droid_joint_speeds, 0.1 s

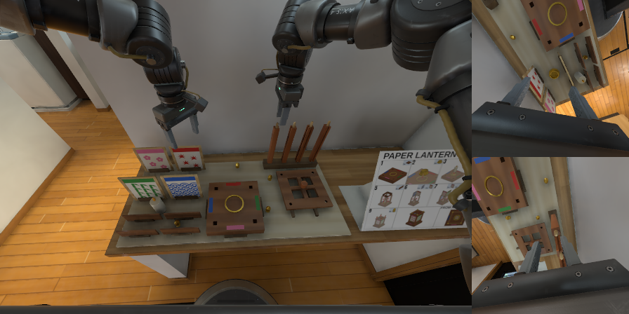R joints 119 4 -132 65 -67 42 56, 639 -163 295, -1 0 -100, 100 5 -1, 40. L joints 128 15 -129 99 -57 32 -137, 539 153 296, 0 0 -100, -79 61 0, 77. Torso joints 698. Base. Head 0 48. Camera 130 -7 657, 67 0 -74, 0 -100 -1

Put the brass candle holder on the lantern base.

[-0.13, -0.03, -0.02, -0.07, 0.07, -0.06, 0.02, 0.64, -0.65, 0.35, 0.22, -0.04, -0.26, -0.64, 0.78, 0.30, -0.004, 0.000, 0.000, 0.00, 0.00, 0.00]
